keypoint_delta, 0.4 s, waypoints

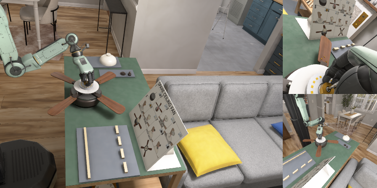R -194 869 1199, 1 100 0, 70 0 -72, 23, tips 19 33 149, 32 75 150, 8 76 150, -14 51 67. Base. Camera 1014, 10 60 79, 99 -16 0

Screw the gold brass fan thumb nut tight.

R502499500512500492485500508t502518495i498491497m499492497r500500500 B500500500
